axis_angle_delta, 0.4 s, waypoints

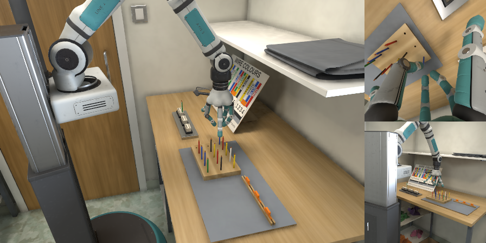R 539 -162 130, 0 0 -100, 97 -25 0, 22, tips 0 -19 146, 109 -35 133, 11 15 146, -11 15 147, -113 -37 129. Base. Camera 23 -912 630, 37 80 -48, 90 -44 -4

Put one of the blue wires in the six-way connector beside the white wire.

position: 0.0 -0.9 -3.8; rotation: -0.99 -0.11 -0.04 0.4; gripper: 2.2; thumb: 0.0 0.0 0.0; index: 0.4 -0.1 -0.4; middle: 0.0 0.0 0.0; ring: 0.0 0.0 0.0; little: -0.1 -0.1 -0.1
base: 0.0 -0.1 0.0
